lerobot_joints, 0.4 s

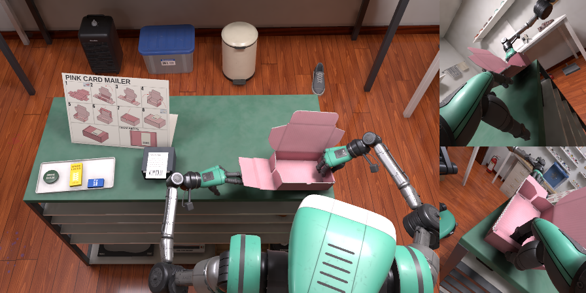R joints 64 31 -56 66 106 -82 -81, 534 -98 872, -4 19 -98, -24 95 20, 4, tips 15 37 124, 23 55 124, 5 55 123, -10 44 54, -22 41 51. L joints 4 46 9 98 113 -77 -75, 435 265 896, 18 -52 -84, -25 80 -55, 96, tips 15 10 124, 23 -104 125, 6 -104 125, -10 -40 66, -21 -39 60. Torso joints 253. Base. Camera -267 216 2237, 55 6 -83, 8 -100 -2
{"right_j1.pos": 64.5, "right_j2.pos": 31.1, "right_j3.pos": -56.1, "right_j4.pos": 65.6, "right_j5.pos": 106.4, "right_j6.pos": -82.3, "right_j7.pos": -81.0, "right_grip.pos": 4, "right_thumb_x.pos": 15.5, "right_thumb_y.pos": 36.6, "right_thumb_z.pos": 124.0, "right_index_x.pos": 22.9, "right_index_y.pos": 55.4, "right_index_z.pos": 123.8, "right_middle_x.pos": 5.2, "right_middle_y.pos": 54.9, "right_middle_z.pos": 122.8, "right_ring_x.pos": -9.7, "right_ring_y.pos": 43.5, "right_ring_z.pos": 54.2, "right_little_x.pos": -22.2, "right_little_y.pos": 41.2, "right_little_z.pos": 51.1, "left_j1.pos": 3.8, "left_j2.pos": 45.5, "left_j3.pos": 8.8, "left_j4.pos": 98.5, "left_j5.pos": 112.9, "left_j6.pos": -76.6, "left_j7.pos": -75.3, "left_grip.pos": 100, "left_thumb_x.pos": 15.2, "left_thumb_y.pos": 10.2, "left_thumb_z.pos": 123.6, "left_index_x.pos": 23.4, "left_index_y.pos": -104.0, "left_index_z.pos": 124.8, "left_middle_x.pos": 6.1, "left_middle_y.pos": -103.8, "left_middle_z.pos": 125.1, "left_ring_x.pos": -10.3, "left_ring_y.pos": -40.3, "left_ring_z.pos": 66.2, "left_little_x.pos": -21.1, "left_little_y.pos": -38.6, "left_little_z.pos": 60.0, "t1.pos": 252.8, "forward.pos": 0.0, "left.pos": 0.0, "turn_left.pos": 0.0}

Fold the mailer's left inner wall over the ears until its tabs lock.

{"right_j1.pos": 67.4, "right_j2.pos": 31.0, "right_j3.pos": -61.5, "right_j4.pos": 68.1, "right_j5.pos": 102.5, "right_j6.pos": -80.4, "right_j7.pos": -76.3, "right_grip.pos": 0, "right_thumb_x.pos": 18.6, "right_thumb_y.pos": 65.1, "right_thumb_z.pos": 110.9, "right_index_x.pos": 21.4, "right_index_y.pos": 46.5, "right_index_z.pos": 120.2, "right_middle_x.pos": 5.0, "right_middle_y.pos": 47.2, "right_middle_z.pos": 119.5, "right_ring_x.pos": -9.9, "right_ring_y.pos": 43.5, "right_ring_z.pos": 56.0, "right_little_x.pos": -21.8, "right_little_y.pos": 41.2, "right_little_z.pos": 50.9, "left_j1.pos": 5.2, "left_j2.pos": 42.4, "left_j3.pos": 7.3, "left_j4.pos": 98.5, "left_j5.pos": 113.9, "left_j6.pos": -75.3, "left_j7.pos": -75.5, "left_grip.pos": 54, "left_thumb_x.pos": 16.1, "left_thumb_y.pos": -23.0, "left_thumb_z.pos": 127.6, "left_index_x.pos": 22.4, "left_index_y.pos": -83.0, "left_index_z.pos": 127.6, "left_middle_x.pos": 6.0, "left_middle_y.pos": -86.5, "left_middle_z.pos": 125.9, "left_ring_x.pos": -10.2, "left_ring_y.pos": -40.2, "left_ring_z.pos": 61.5, "left_little_x.pos": -20.2, "left_little_y.pos": -39.7, "left_little_z.pos": 55.3, "t1.pos": 252.1, "forward.pos": 0.0, "left.pos": 0.1, "turn_left.pos": 0.0}
